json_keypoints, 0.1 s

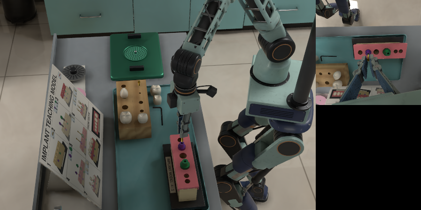R 295 416 180, 0 0 -100, -52 86 0, 9. Camera 155 1427 1318, 15 -69 -71, -98 -21 0
{"arm": {"points": [294.6, 415.4, 299.9, 302.3, 403.6, 179.9, 287.6, 428.0, 179.9]}}

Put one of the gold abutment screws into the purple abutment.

{"arm": {"points": [294.4, 415.3, 294.9, 300.1, 407.3, 174.9, 289.8, 424.4, 174.9]}}
